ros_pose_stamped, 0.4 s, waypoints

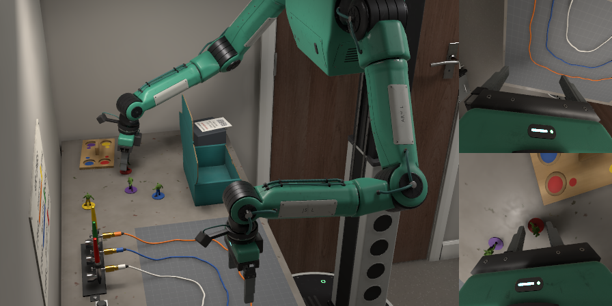R 627 -318 855, 15 -4 -99, -28 -96 0, 46. L 477 503 993, 0 0 -100, 0 -100 0, 110. Base. Camera 824 1594 1966, -24 -84 -49, -96 28 1
right_pose: {position: {x: 0.6270, y: -0.3183, z: 0.8552}, orientation: {x: 0.987, y: -0.140, z: 0.079, w: 0.010}}
right_gripper: {position: 0.0460}
left_pose: {position: {x: 0.4765, y: 0.5032, z: 0.9927}, orientation: {x: 1.000, y: 0.000, z: -0.001, w: 0.001}}
left_gripper: {position: 0.1100}
base: {forward: 0.0000, left: 0.0000, turn_left: 0.000}

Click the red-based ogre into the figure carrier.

right_pose: {position: {x: 0.6274, y: -0.3192, z: 0.8554}, orientation: {x: 0.987, y: -0.140, z: 0.082, w: 0.012}}
right_gripper: {position: 0.0000}
left_pose: {position: {x: 0.4766, y: 0.5030, z: 0.9926}, orientation: {x: 1.000, y: 0.000, z: -0.001, w: 0.001}}
